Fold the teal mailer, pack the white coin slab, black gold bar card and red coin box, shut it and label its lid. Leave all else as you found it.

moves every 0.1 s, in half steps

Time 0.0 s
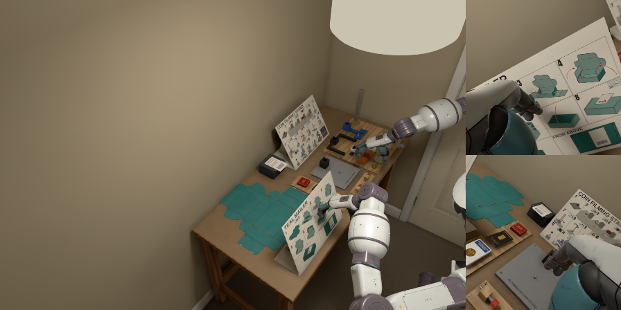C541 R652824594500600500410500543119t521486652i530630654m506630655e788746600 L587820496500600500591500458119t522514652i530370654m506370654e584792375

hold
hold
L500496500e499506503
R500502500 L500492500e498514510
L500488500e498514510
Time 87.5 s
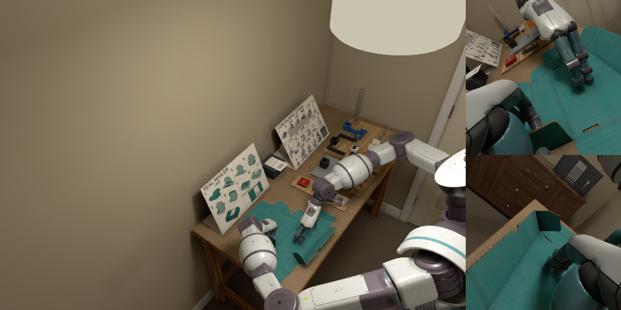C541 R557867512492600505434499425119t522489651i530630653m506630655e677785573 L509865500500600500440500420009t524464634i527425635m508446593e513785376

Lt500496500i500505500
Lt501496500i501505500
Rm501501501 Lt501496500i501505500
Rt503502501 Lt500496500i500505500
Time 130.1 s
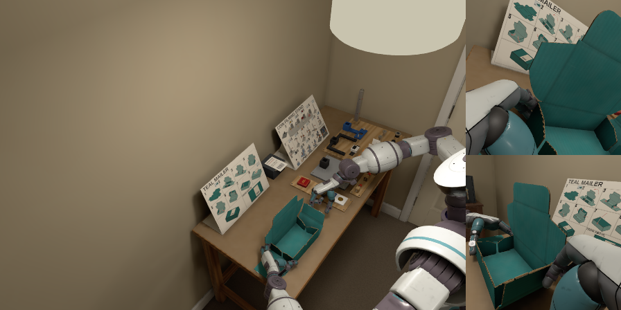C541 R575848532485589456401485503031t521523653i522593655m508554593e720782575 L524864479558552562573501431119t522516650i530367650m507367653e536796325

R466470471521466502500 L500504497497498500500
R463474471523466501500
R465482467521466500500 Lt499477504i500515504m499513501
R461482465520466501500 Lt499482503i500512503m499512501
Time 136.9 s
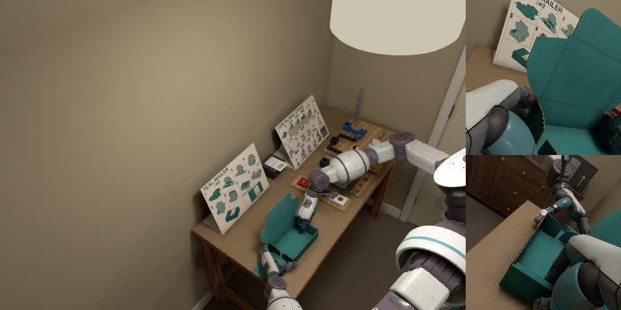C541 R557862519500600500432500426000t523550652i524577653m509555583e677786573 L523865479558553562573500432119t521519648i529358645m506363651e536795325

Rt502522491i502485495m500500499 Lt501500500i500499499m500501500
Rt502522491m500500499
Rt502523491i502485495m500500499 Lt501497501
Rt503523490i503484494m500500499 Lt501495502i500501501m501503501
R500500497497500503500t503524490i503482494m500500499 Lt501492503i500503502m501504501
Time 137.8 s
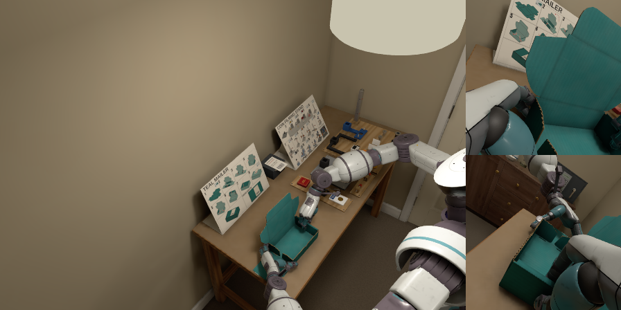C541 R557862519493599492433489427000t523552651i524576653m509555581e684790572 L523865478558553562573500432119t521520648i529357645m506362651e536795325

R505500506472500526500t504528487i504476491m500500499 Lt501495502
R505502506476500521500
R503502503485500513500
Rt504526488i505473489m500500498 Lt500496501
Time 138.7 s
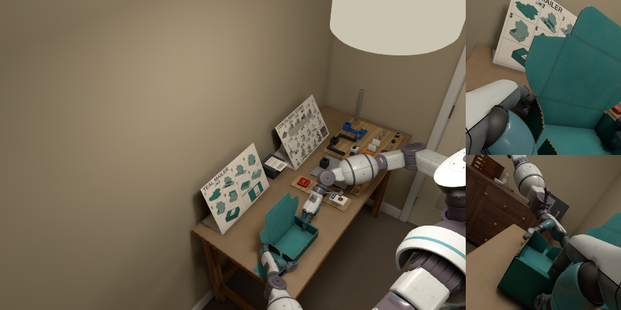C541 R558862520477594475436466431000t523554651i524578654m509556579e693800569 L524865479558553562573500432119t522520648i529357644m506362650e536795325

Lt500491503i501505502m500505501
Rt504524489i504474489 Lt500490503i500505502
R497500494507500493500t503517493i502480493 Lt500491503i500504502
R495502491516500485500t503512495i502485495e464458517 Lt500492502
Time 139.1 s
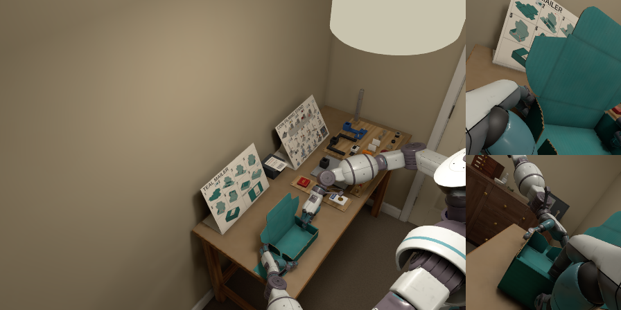C541 R558862520479595477436468430000t523554651i523578654m509556578e693799569 L524865479558553562573500432119t522519648i529359645m506363650e536795325

R491500490522498480500t503509497i502489496e448444520 Li500502501
R491504490524498476500t503507498i501492498 Lt501494502
R491504490524500476500t502506498i500494498 Lt501495502
R492506491525500477500t502506498i500496499
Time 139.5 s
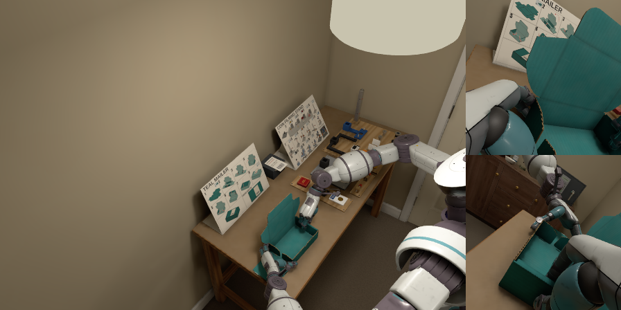C541 R557863519493599492433489427000t524552652i524577654m509556578e682789572 L523865479558553562573500432119t521518649i529359645m506363650e536795325

R493514493518500484500t501505498i500497499
R496522496i500498499 Lt502496502i500501501
R499526499i500499500 Lt502496501m501504501
R501528499t501507498i499500500
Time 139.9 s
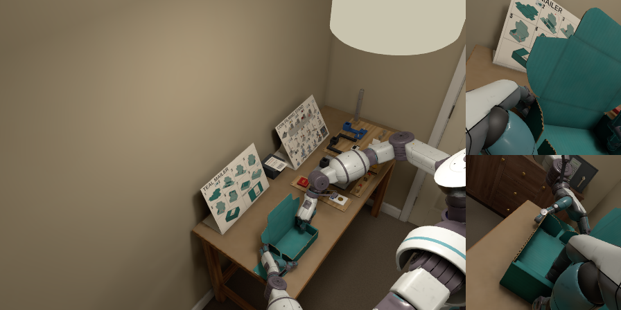C541 R557864519499600500433499426000t524549652i524575653m509556576e677786572 L523865478558553562573500432119t521518649i529358645m506363650e536795325

R503532500t498507498i500499500 Lt501498501i500501501m501503501
R503534500 Li500501500
R503534500 Lt501499500
R503534500 Lt501500500i500499500m500503501
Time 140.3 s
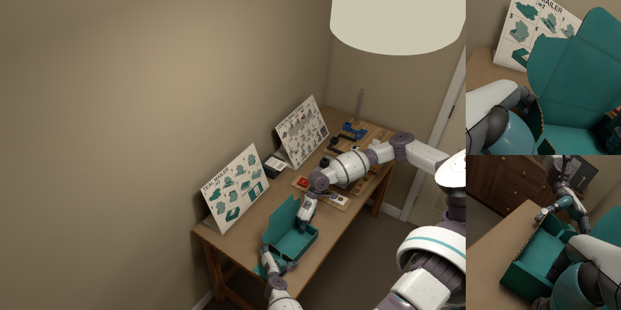C541 R556864519499600500433499426000t523548653i524575653m509556575e677786572 L524865478558553562573500432119t522518649i529358645m506362650e536795325

Li500499500m500502501
Lt500499500m500504501
Lt500499500i500501500m500503501
Rt499508498 Lt499500500
hold
R504528502t499506498i500501500m500500504 Lt499499501i500501501m500504501
R504518502t498496500i499507501m500499506e499498501 Lt499497501i501500500m500503500
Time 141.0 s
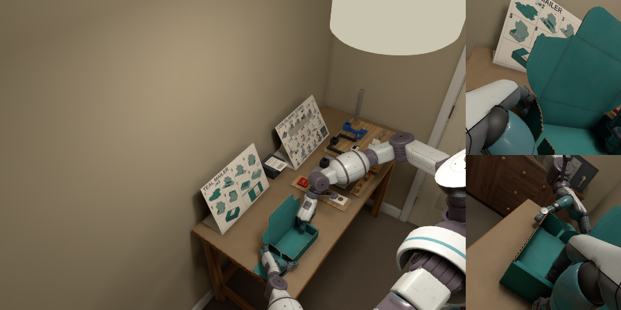C541 R556864519499600500433499426000t523547653i524575653m509556574e677786572 L524865478558553562573500432119t522519649i529357645m506362651e536795325

R504506502t498482500i498515501m500498511e499494501
R503494500t499478500i498517501m500496515 Lt500498500m500502500
R501480501t499480500m500499516
R501464501t500489500m499501513 Lt500497501
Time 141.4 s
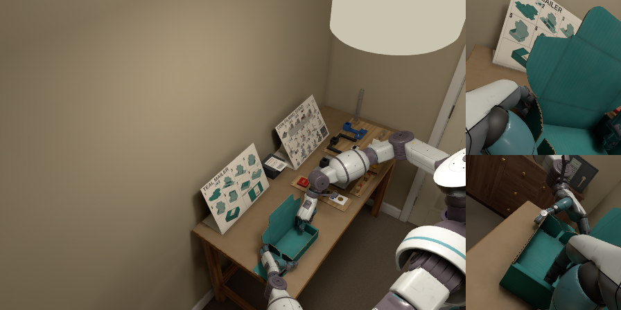C541 R557863518500600500433500426021t522530653i522590654m509553585e677785573 L524865479558553562573500432119t521519648i529357645m506363650e536795325

R501442501m499502508 Lt500495502i500502501m500503501
R500422500m500501502e502458511 Lt500494502m500504501
R500424497500506500500m500500499e504456513
R501450489500520500500m500500498 Lt500496501
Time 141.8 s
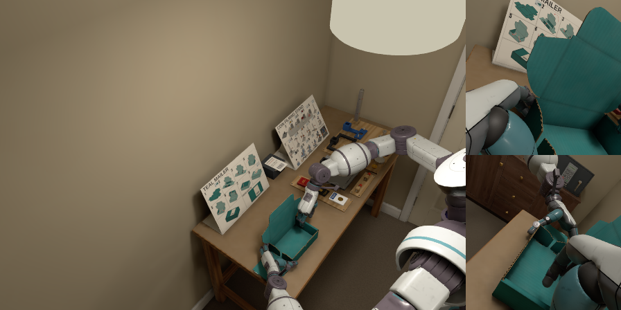C541 R557848519499600500432500427031t521523653i522593654m508554594e678777575 L524864479558553562573500432119t522517649i529358645m506363650e536795325

R502482482499534499500 Lt500497501
R501492480499540499500
R500490479500542500500 Lm500503501
R501492477500542500500 Lt500497501i500499500
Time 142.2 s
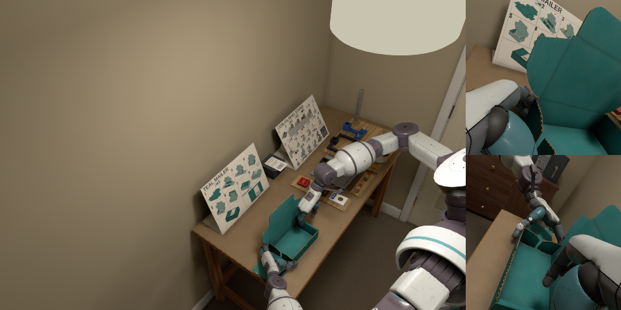C541 R557845515501600500415500447031t521523653i522593654m508554593e680775576 L524864479558553562573500432119t522518649i529358645m506363651e536795325

R500492479500540500500 Lt500498501
R500492479500540500500
R500492479501540501500 Lt500499500m500502500
R500492479501542501500 Lt501500500i500499499
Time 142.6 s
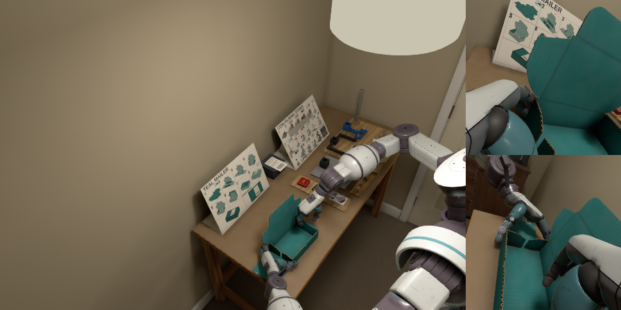C541 R557843511500600500404500472031t521523653i522593654m508554593e680777576 L524865479558553562573500432119t522518649i529357645m506363651e536795325

R500492479500542500500
R500496476500542500500e481524491 Lt500501500
R500500476501540501500 Lt500498500
R498504474503540500500 Lt499497501i500501501
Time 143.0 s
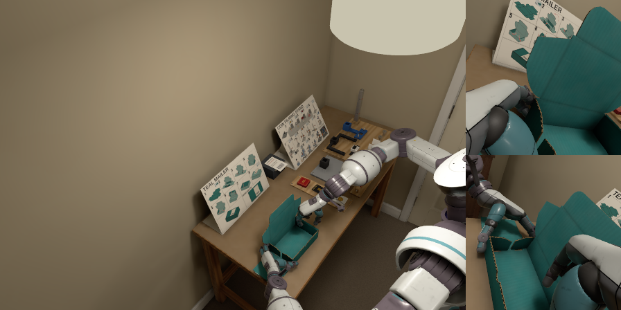C541 R557842507500600499400500498031t521523653i522593654m508554593e677782574 L524865479558553562573500432119t522520648i529356644m506363650e535795325

R497506473501540499500
R497508473501542499500 Lt500496502i500502501m500503501
R500510473501540499500
R500510473501540499500e455530474 Lt500497501m500502501
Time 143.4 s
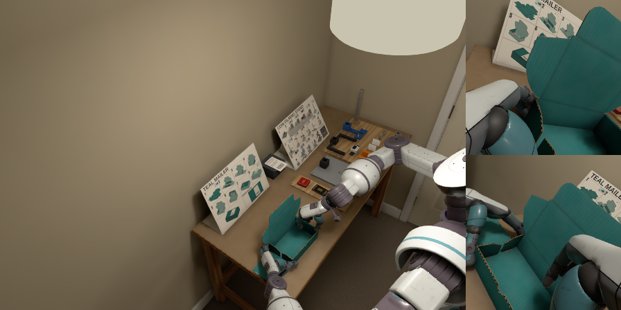C541 R556843502500600499403500526031t521523653i522593654m508554593e670790569 L524865479558553562573500432119t522518649i529358645m506363651e535795325

R500508473501540499500e452528471 Lt500499500i500499499
R499508472501542499500e448530466
R499510472501542499500e447534465 Lt500500499
R499510472501540499500 Lt500499500
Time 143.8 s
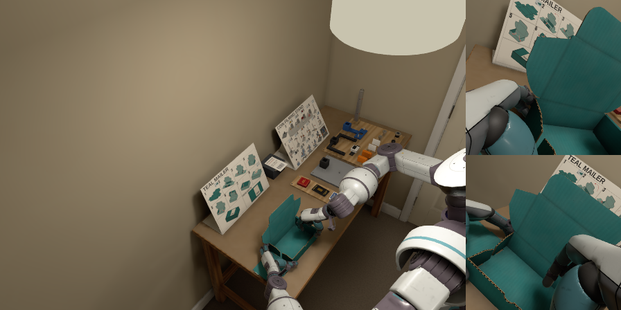C541 R556844496499600499416500555031t521523653i522593654m508554593e661796563 L524865479558553562573500432119t522519648i529357644m506363651e536795325

R498508477501534499500 Lt500498501i500501501
R499504487501520499500 Lt500496502i500502501m500503500
Lt500495502
Lt500496501
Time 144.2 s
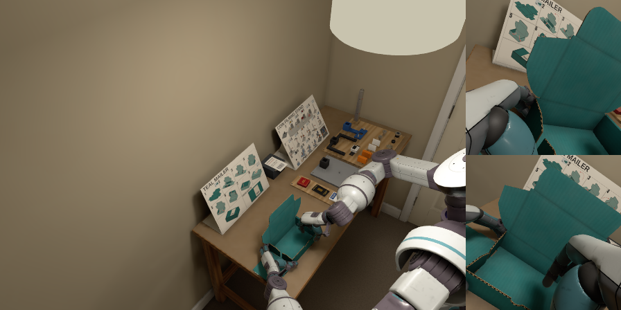C541 R556845493499600500426500568031t521523653i522593654m508554593e655800559 L524865479558553562573500432119t522518649i529358645m506363651e536795325

R500502500501500499500 Lt500498501i501500500
Lm500503501
Lt500497501
Rt500497500i500504501m500500502
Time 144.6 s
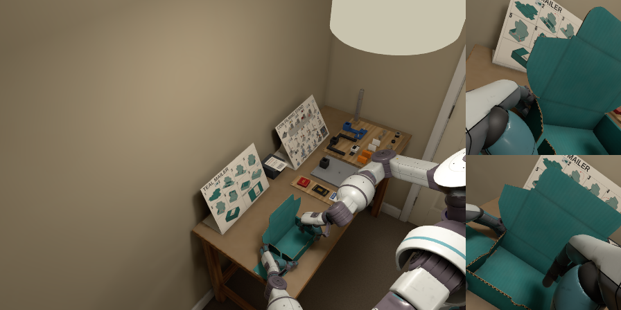C541 R556845493500600500426500568031t521523653i522593654m508554593e655800559 L524865479558553562573500432119t522519649i530358645m506363651e536795325

Rt500488502i501514503m499503520
Rt500476501i501526501m498526547
Rt500469499i505526499m498553555
Rt500475497i504520497m499565540
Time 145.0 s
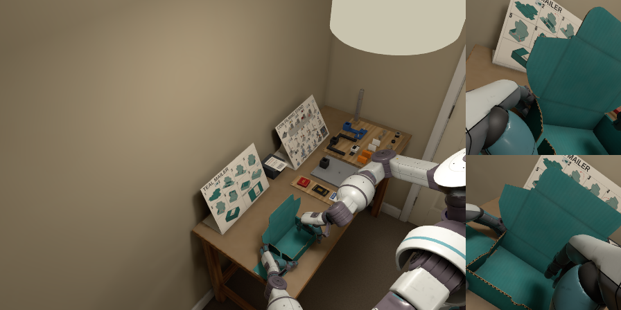C541 R556845493500600500426500568075t521501655i524618656m506576639e655800559 L524865479558553562573500432119t522518649i530358645m506363651e536795325

Ri506512497m499551516
Rm500528502
Rm500513499
Rt501500500i501496501m500500499 Lt499498500
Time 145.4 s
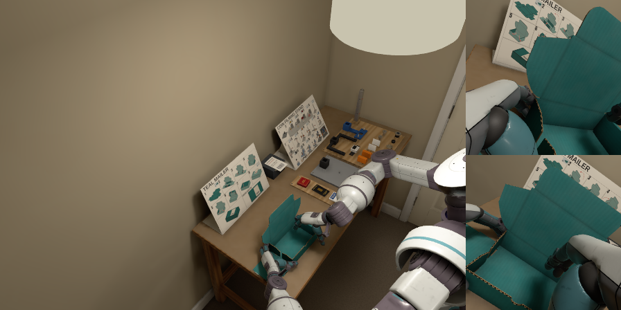C541 R556845493500600500426500567119t521487652i529630653m506628655e655800559 L524865479558553562573500432119t522518649i530358645m506363651e536795325

Rt500504501i501492501m500494499 Lt500499500m500501500
Rt500507501i500489501m500489500 Lt500501500m500499500
Rt500510501i500489500m500489500 Li500499499
Rt500511500i500490500m500489500 Lt500501500i500498499m500499499
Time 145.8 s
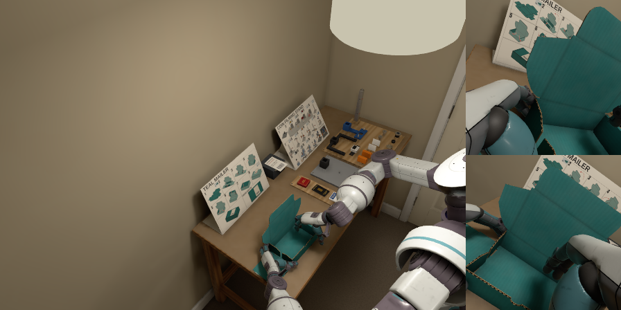C541 R556845493500600500426500567104t521494653i530618654m506619654e655800559 L524865479558553562573500432119t522519649i530358645m506362651e536795325

Rt500511500i500490500m500489500 Lt500501499i500498498m500499498
Rt500511500i500489500m500489500 Lt498502498i500497498m500497498
Rt500511500i500489500m500489500 Lt501508495i500493495m500493495
Rt500511500i500489500m500489500 Lt503513493i500489491m500489491
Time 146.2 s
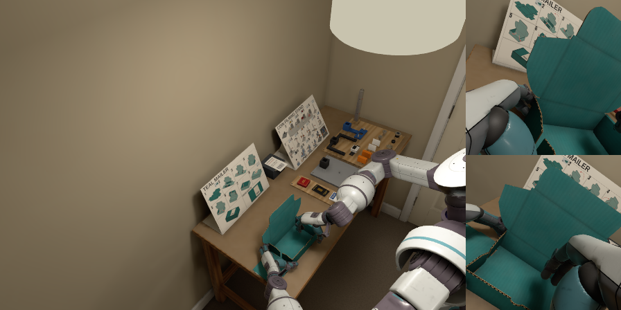C541 R556845493500600500426500567077t522507653i530604654m506605654e655800559 L524865479558553562573500432119t521522647i530354642m506359648e536795325

Rt500511500i500489500m500489500 Lt501515491i500487489m500489490
Rt500511500i500489500m500489500 Lt497511492m500489491
Rt500510500i500489500m500489500 Lt498506494
Rt500510500i500489500m500489500
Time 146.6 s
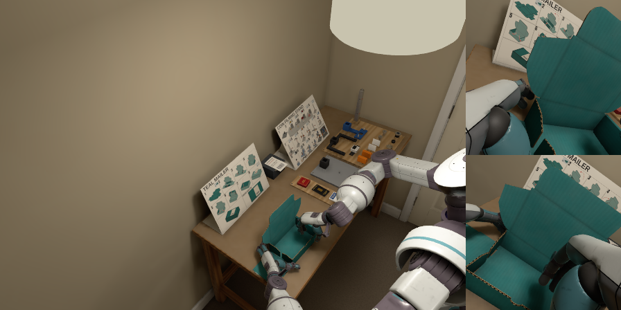C541 R556845493500600500426500568050t521520653i530591654m506591654e655800559 L524865479558553562573500432119t521538637i530341631m506345637e536795325

Rt500510500i500489500m500489500 Lt501502497
Rt500510500i500495500m500495500 Li500501502
Rt500510500i500496500m500496500 Li500502502
Rt500505499i500495499m500498499 Li500503503
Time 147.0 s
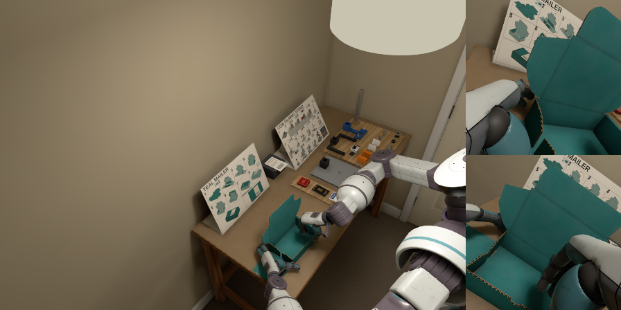C541 R556845493500600500426500568031t522530653i530582655m506582654e655800559 L524865479558553562573500432119t521540634i530341632m506344636e536795325

Rt500499500i500499500m500499500
Rt500501500 Li500502502
Rt500505499i500498499m500499500
Rt501517496i500490497m500495498
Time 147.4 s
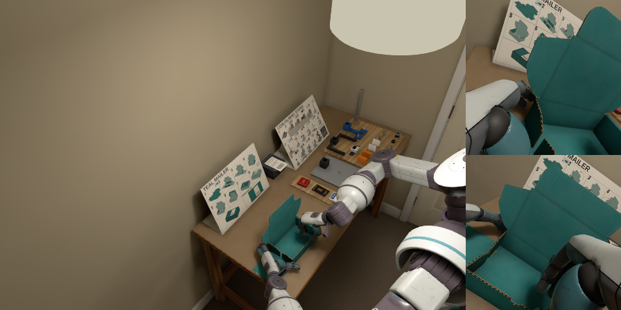C541 R556845493500600500426500567023t522536653i530578654m506580654e655800559 L524865479558553562573500432119t521540634i530345635m506344636e536795325

Rt500501500i500501500m500499500
Rt500502500i500500501m500499500
Rt499492502i500507502m500503501
Ri500503501
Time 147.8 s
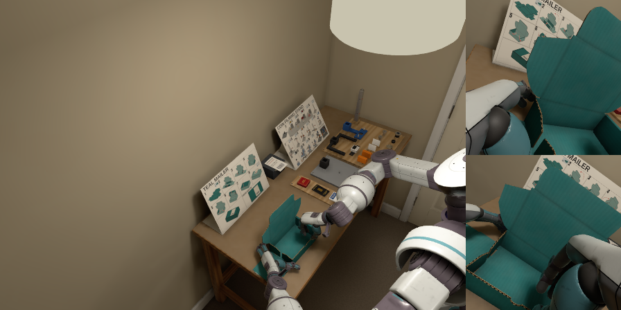C541 R556845493500600500426500568018t522539652i530578654m506579654e655800559 L524865479558553562573500432119t521540634i530345635m506344636e536795325

hold
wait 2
L499500499
L479492476500502500500
L456484448500504500500
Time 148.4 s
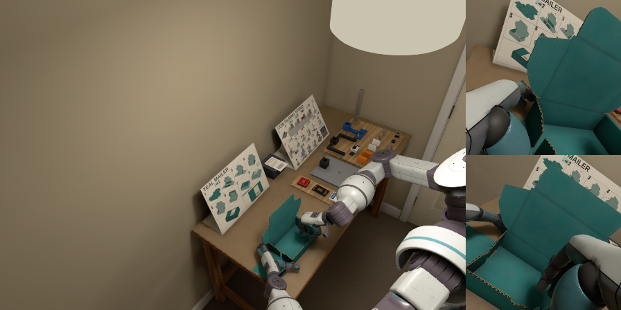C541 R556845493500600500426500568024t521536653i530580655m506581654e655800559 L524865479558553562573500432119t521540634i530345635m506344636e536795324

L437476428497506503500
L437474422494506505500e506456462
L439472423492506510500e497440467
L441474423491504511500
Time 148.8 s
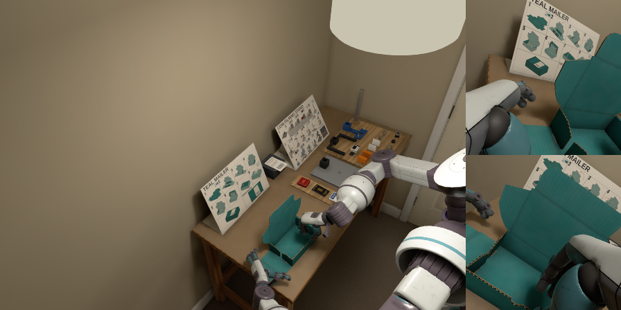C541 R556845493500600500426500567024t521536653i530580655m506581654e655800559 L510860462558557558570500429119t521540634i530345635m506344636e538787316

R501500501 L442472423488504511500
L441474423487504512500
L441472423488506514500
L446474425488506514500
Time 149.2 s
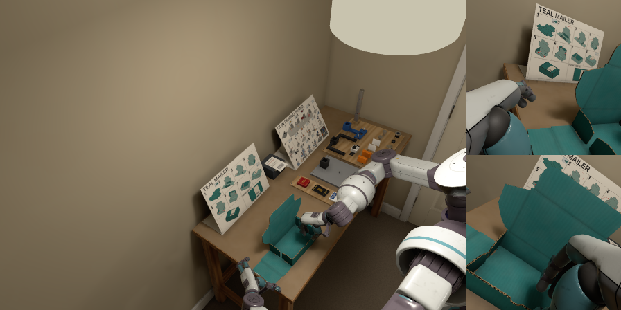C541 R556845493500600500426500567024t521536653i530580655m506581654e655800559 L500855449555565552569500427119t521540634i530345635m506344636e538774311

L460480447490504509500
L481490476
hold
hold
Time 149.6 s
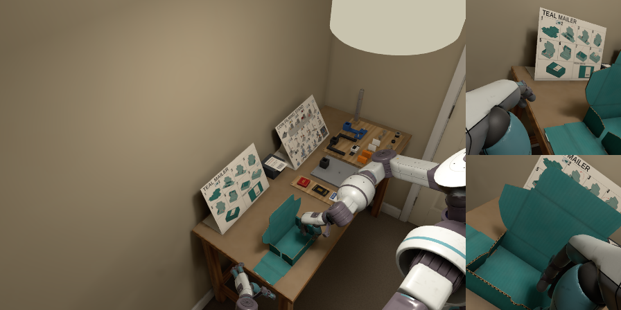C541 R556845493500600500426500568024t521536653i530580655m506581654e655800559 L493852440552571547567500426119t521540634i530345635m506344636e538767309

L500500500
hold
hold
Lt500498502i499502503m500505502
Lt501492508i496509509m500537507
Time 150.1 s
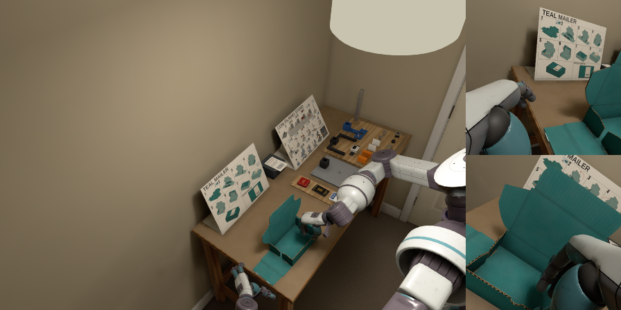C541 R556845493500600500426500567024t521536653i530580655m506581654e655800559 L493852440553571547567500426119t521539635i530346636m506347637e538767309

Lt500484514i493518514m501579491
Lt501480514i493520513m502588465
Lt501482510i495519510m502561455
Lt502489505i498511505
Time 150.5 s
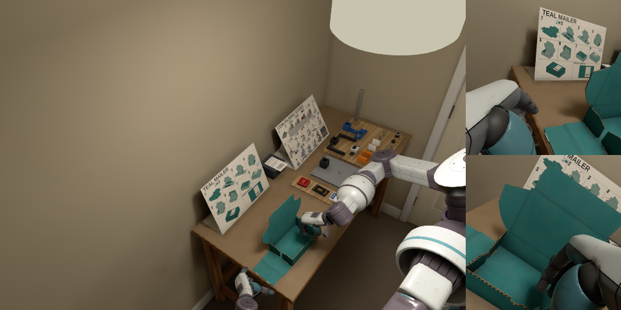C541 R556845493500600500426500567024t521536653i530580655m506581654e655800559 L493852440553571547567500426093t523518650i522367652m508441604e538767309

Lt500494502
Lt499498501m501503493
R500504500t500501500i500499500 Lt498497501i500501500
R497534497500502500500t500504500i500495500m500496500 L501504501t499494501i500504501
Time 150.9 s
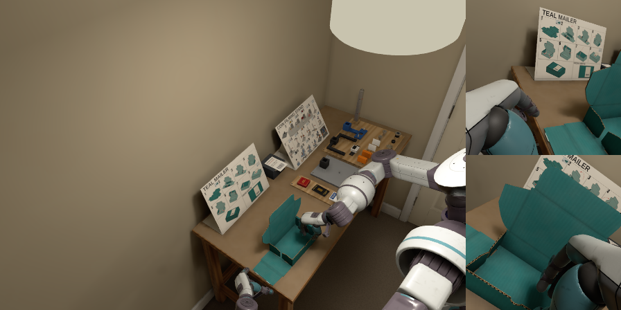C541 R556846493500600500426500568024t521536653i530580655m506580654e655800559 L493852440553571547567500426085t522513652i522372653m509445594e538767309

R495574491500504500500e501534483 L501508504t500491502i500507502
R496590490t500504500i500495500m500496500e504540480 L501510504t500490501i500509502
R497578494500502500500t500503500i500494500m500496500e508532485 L501510504t500489500i500511501
R500550500t500503500i500495500m500496500 L501510504t500489500i500511500
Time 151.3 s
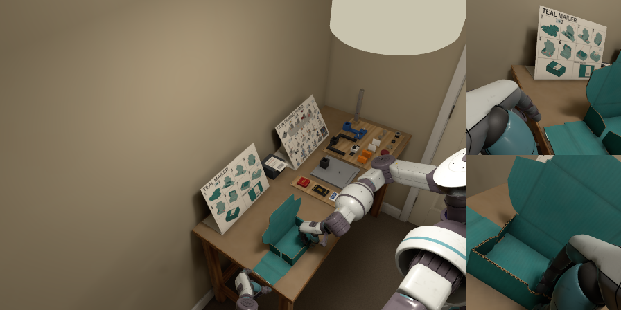C541 R555861492501600500428500569013t521541653i530573655m506575654e656807555 L494854441553571547567500426065t522500654i522384655m509446593e537769309

R500534500t500503500i500494499m500496500 L503512503t500490499i500510499
R500516500t500503500i500494499m500496500 L503510503t500490500i500509500
R500506500t500503500i500495500m500496500 L501510504500502500500t500490500i500510500
Rt500504500m500496500 L501512504t500489500i500510500
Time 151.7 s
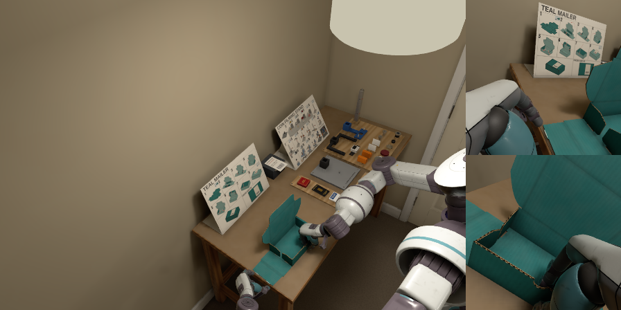C541 R555864492500600500428500569004t521544653i530566655m506570654e657809554 L494856442553571547566500425047t522488653i522396655m509446593e538772310

Rt500504500i500497500m500496500 L501512504t500490500i500511500
Rt500499500m500496500 L501510504t499500500i500501500e497504506
Rt500503499m499500500 L501510504t500491499i500511499m500500498
Rt502515495i500490496m500497498 Lt500501500i500502500m499500500
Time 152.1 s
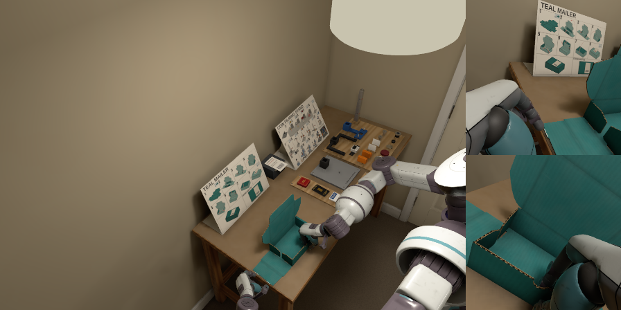C541 R555864492500600500428500569001t521545653i530565655m506567654e657808554 L494858442553571547566500425034t521480653i522406654m509446592e537773311

Rt503528489i499483492m500494496 Lt500497500i500504500
Rt504532486i499478490m501491495 Lt500496500i500505500m500500501
Lt501484498i502516498m500500497
Ri500478490 Lt500499500i499500500m501500500
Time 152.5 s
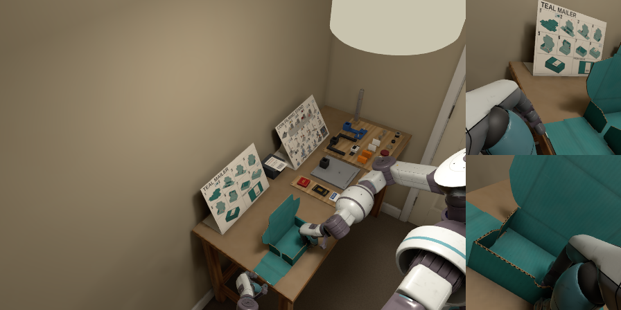C541 R555864492500600500428500569000t521548652i528565654m506566653e657809554 L494858442553571547566500425020t522471652i523416654m508446591e537774311

Lt500502500m500500501
Lt499507501m500500502
hold
Li500499500
